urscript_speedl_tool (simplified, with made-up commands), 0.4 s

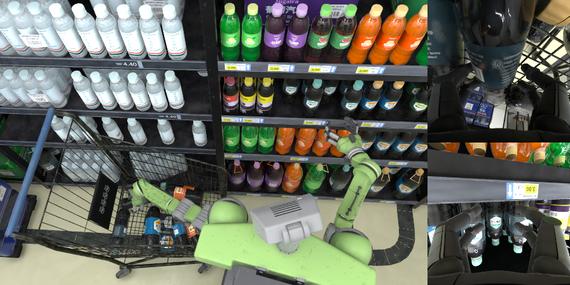R 433 1326 766, -22 25 94, -97 0 -23, 60, tips 18 -38 146, 18 38 146, -18 37 147, -18 -37 146. L -529 1895 645, -38 93 3, 28 14 -95, 76, tips 18 46 146, 18 -45 147, -18 -46 146, -18 45 147. Base. Camera 2432, -5 88 47, 100 5 0

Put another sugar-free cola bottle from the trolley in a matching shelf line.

right: speedl(in_tool([0.000, 0.000, 0.000, 0.00, 0.00, 0.00]), a=5)
right: rq_move(135)
right: set_thumb([0.000, 0.000, 0.000])
right: set_index([0.000, 0.000, 0.000])
right: set_middle([0.000, 0.000, 0.000])
right: set_ring([0.000, 0.000, 0.000])
left: speedl(in_tool([0.000, -0.005, 0.001, 0.01, 0.00, 0.02]), a=5)
left: rq_move(117)
left: set_thumb([0.000, -0.015, 0.000])
left: set_index([0.000, 0.015, 0.001])
left: set_middle([0.000, 0.015, 0.000])
left: set_ring([0.000, -0.012, 0.000])
set_base([0.000, 0.000, 0.000])
